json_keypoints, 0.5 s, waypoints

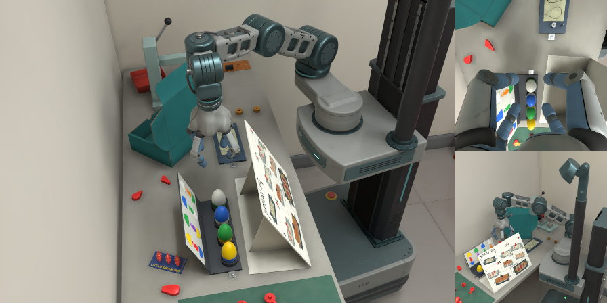R 486 78 174, 0 0 -100, -57 82 0, 69, tips 0 -44 158, 45 0 157, 0 44 157, -44 0 157. Base. Camera 727 990 1026, -22 -71 -67, -94 33 -4
{"arm": {"points": [485.9, 78.0, 293.9, 511.5, 41.4, 173.9, 460.6, 114.9, 173.9], "thumb": [0.0, -44.3, 157.6], "index": [44.6, 0.0, 157.3], "middle": [0.0, 44.1, 157.1], "ring": [-43.9, 0.0, 157.2]}, "base": [0.0, 0.0, 0.000]}

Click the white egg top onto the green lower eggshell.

{"done": true}
